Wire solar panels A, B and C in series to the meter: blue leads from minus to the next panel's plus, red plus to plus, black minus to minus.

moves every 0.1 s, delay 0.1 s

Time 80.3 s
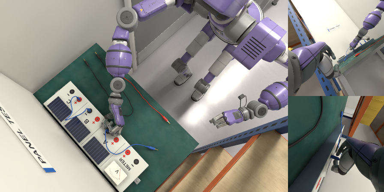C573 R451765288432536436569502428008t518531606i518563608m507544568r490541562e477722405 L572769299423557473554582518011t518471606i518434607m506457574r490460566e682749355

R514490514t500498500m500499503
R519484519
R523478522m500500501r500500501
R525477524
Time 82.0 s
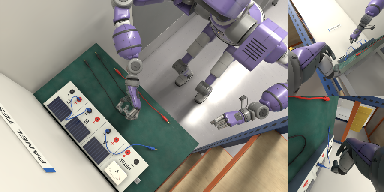C573 R471751303432536436569502428010t518529606i518565608m507544574r490540566e474705418 L574769296423558473555582518011t518471606i518434607m506457574r490460566e685749352

B501517498
B501509499
hold
hold
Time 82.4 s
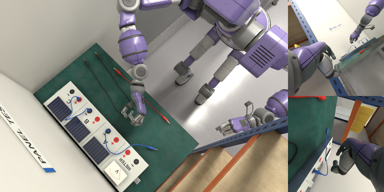C573 R476751297431536437568502427010t518529606i518565608m507544574r490540566e479705413 L579769290422557474555582518011t518471606i518434607m506457574r490460566e689749346

hold
hold
hold
R502499498501502497500
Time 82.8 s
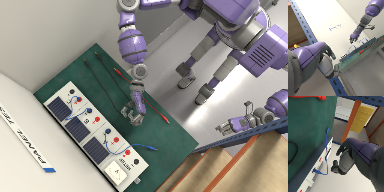C573 R476751298431536437568502427010t518529606i518565608m507544574r490540566e478705414 L578769290422557474555582518011t518471606i518434607m506457574r490460566e689749346

R504498496501504493500
R506496492501506490500
R507495490502507487500
R508494489503509485500
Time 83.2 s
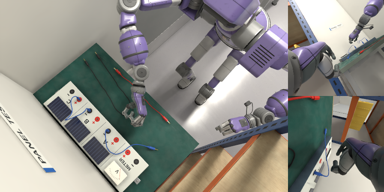C573 R477751296432543441564497423010t518529606i518565608m507544574r490540566e479702411 L578769290422557474555582518011t518471606i518434607m506457574r490460566e689749346

R509495489503509484500
R508495489503509484500
R508495489503509484500
R508494488503510484500
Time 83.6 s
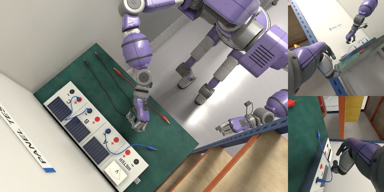C573 R481749292437561452551486415010t518529606i518565608m507544574r490540566e483696403 L578769290423557474555582518011t518471606i518434607m506457574r490460566e689749346

R508495488502510484500
R507498489502509483500e511489486
R506502490503509483500
R505505491503509484500
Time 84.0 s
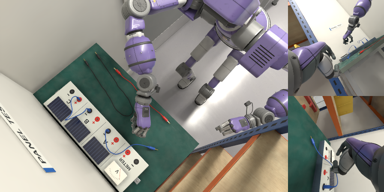C573 R485748287449577463534478408010t518529606i518565608m507544574r490540566e488691396 L578769290423557474555582518011t518471606i518434607m506457574r490460566e689749346

R505508492503510484500
R504510493503510484500
R504510492502509484500
R504509492502509484500
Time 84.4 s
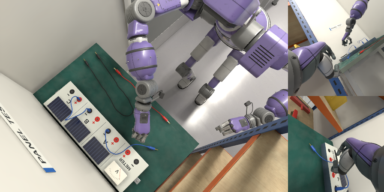C573 R487752284465590473514477404010t518529606i518565608m507544574r490540566e492690390 L578769290423557474555582518011t518471606i518434607m506457574r490460566e689749346

R505510492503509484500e501517490
R504510492503510483500
R503511492502510483500
R504510492502509484500
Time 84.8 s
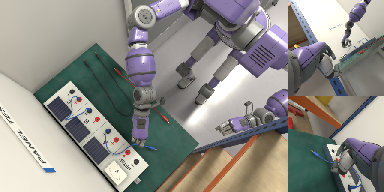C573 R490756280485597481494479402010t518529606i518565608m507544574r490540566e493696386 L578769290423557474555582518011t518471606i518434607m506457574r490460566e689749346

R504511493503509484500
R504511493503509484500
R503512493502510484500
R503514494502509485500
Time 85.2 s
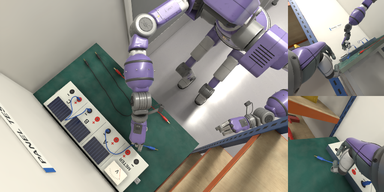C573 R493761277507599485476487404010t518529606i518565608m507544574r490540566e494704382 L578769290423557474555582518011t518471606i518434607m506457574r490460566e689749346

R503517495502509485500
R502518497502508487500
R501516498502505491500
R501510499501503494500
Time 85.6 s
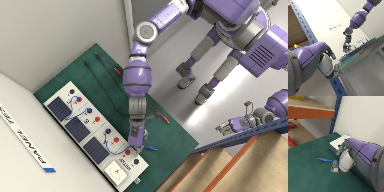C573 R494768275527595486462497408010t518529606i518565608m507544574r490540566e496712379 L578769290423557474555582518011t518471606i518434607m506457574r490460566e689749346

R500506500500502497500
hold
hold
R500500500
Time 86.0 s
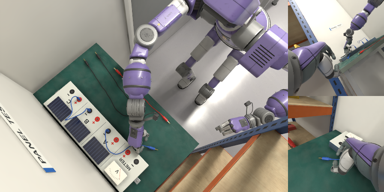C573 R495771275532594485459500409010t518529606i518565608m507544574r490540566e497715378 L578769290422557474555582518011t518471606i518434607m506457574r490460566e689749346

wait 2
R505503498
R510506496
R516510493
R518513492
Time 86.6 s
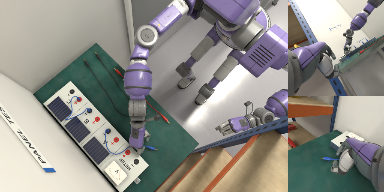C573 R497772274532594485459500409010t518529606i518565608m507544574r490540566e497715377 L578769290422557474555582518011t518471606i518434607m506457574r490460566e689749346

R514515494e508504492
R508515497e506503493
R502511499e503505497
R501507500
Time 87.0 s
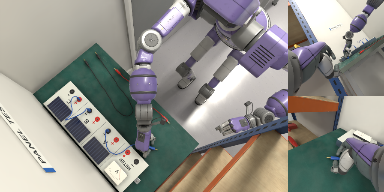C573 R503778271532594485459500409010t518529606i518565608m507544574r490540566e501717374 L578769290422557474555582518011t518471606i518434607m506457574r490460566e689749346

hold
hold
hold
Rt500505500i500495500
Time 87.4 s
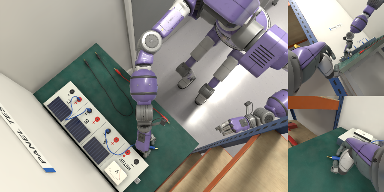C573 R503780271532594485459500409010t518529606i518565608m507544574r490540566e501718374 L578769290422557474555582518011t518471606i518434607m506457574r490460566e689749346

hold
Ri501495500
Ri501495500
Rt500501500i501495500
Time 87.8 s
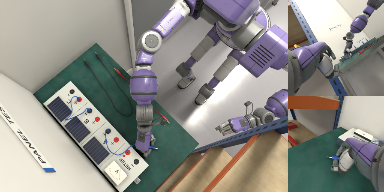C573 R503780271532594485459500409004t518533606i518560608m507544574r490540566e501718374 L578769290422557474555582518011t518471606i518434607m506457574r490460566e689749346

Rt500502500i500495500
Rt500499499i500499499
Rt500503497i500497497m500500498r500500498
Rt501506496i502494495m500500497r500500497
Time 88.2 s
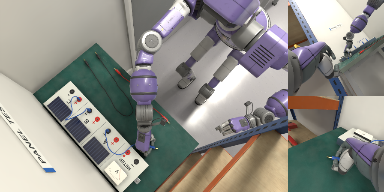C573 R503780271532594485459500409002t518533607i518557609m507544574r490540566e501718374 L578769290422557474555582518011t518471606i518434607m506457574r490460566e689749346

Ri501494497
Rt500507497i501493497m500500497r500500497
Rm500500497r500500497
Rt500507497m500500497
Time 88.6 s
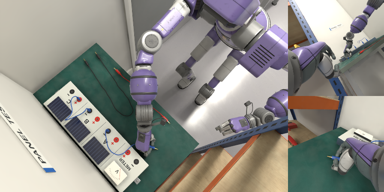C573 R503780271532594485459500409001t518534606i519556607m507544571r490540563e501718374 L578769290422557474555582518011t518471606i518434607m506457574r490460566e689749346

Ri501492497m500500497r500500497
hold
Rm500500497r500501497
hold
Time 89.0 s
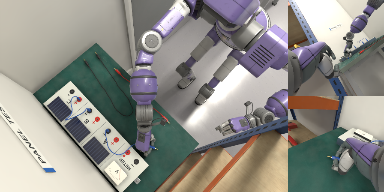C573 R503780271532594485459500409001t518534606i519556608m507544567r490540559e501718374 L578769290422557474555582518011t518471606i518434607m506457574r490460566e689749346

Rm500500497r500501498
hold
Rm500501498r500501498
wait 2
R500499500t501513493i503487492m500500501r500500501
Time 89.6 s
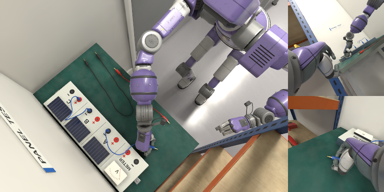C573 R503780271532594485459500409001t518534606i519556608m507545563r490542556e501718374 L578769290422557474555582518011t518471606i518434607m506457574r490460566e689749346

R500497500t502521487i504480485
R500494500t503524484i506478482
R500491500i505478483m500500499r500501499
R500486500t502520488i504481487m500501498
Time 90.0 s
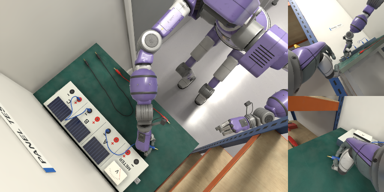C573 R503778271532594485459500409000t518535606i519556608m507545564r490542557e501717374 L578769290422557474555582518011t518471606i518434607m506457574r490460566e689749346

R500482500t500515492i503485490m500501497r500501498
R499480500t500512494i502488492
R499480500
R500483500m500500501
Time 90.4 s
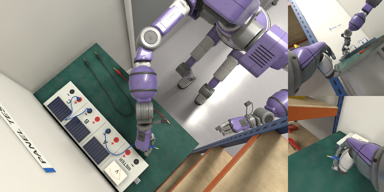C573 R503770271532594485459500409001t517535607i521556609m507546561r490543555e500714375 L578769290422557474555582518011t518471606i518434607m506457574r490460566e689749346

R500488500
R500492500
R500495500
Rt504513493i498488493r500500501
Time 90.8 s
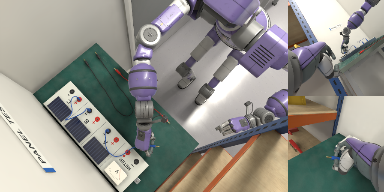C573 R503766272532594485459500409000t516535607i523555608m507546562r490543555e499711375 L578769290422557474555582518011t518471606i518434607m506457574r490460566e689749346

hold
hold
hold
hold
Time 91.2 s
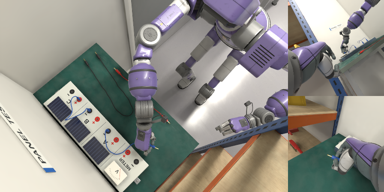C573 R503765271532594485459500409001t518535607i518556609m507546562r490543556e499710375 L578769290422557474555582518011t518471606i518434607m506457574r490460566e689749346

hold
hold
R496497504501499503500
R491494509501498507500e495485507
R486491515501496511500
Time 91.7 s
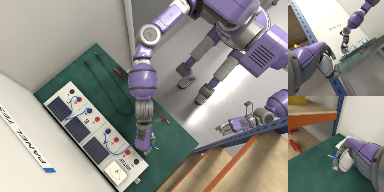C573 R502765272530594486459500409001t518535607i518556609m507546562r490543556e499710376 L578769290422557474555582518011t518471606i518434607m506457574r490460566e689749346

R483489520501495514500
R481488522501494516500
R479486524501493518500i503487491
R478487524502493518500t502516491i504485489
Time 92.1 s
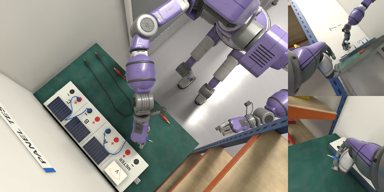C573 R494761280512599489466493406001t518535607i518556609m507546562r490543556e494701382 L578769290422557474555582518011t518471606i518434607m506457574r490460566e689749346

R479487523502494517500t502517490i504484488e494476519
R479487524502494517500t502518489i504482487
R478488524501494518500t502520488
R475491520501493518500t502519489
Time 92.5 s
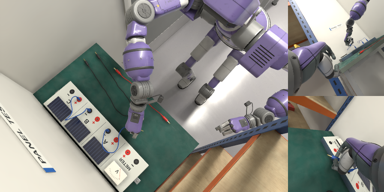C573 R484755291486599491479488403001t518535606i519556608m507546562r490543556e491690391 L578769290422557474555582518011t518471606i518434607m506457574r490460566e689749346

R473493516502493517500t502515492i503486490m500500499r500500499e491500516
R470495513502494517500t501512494i502488492
R468497511501494518500
R468496511501494518500m500500501e492505514
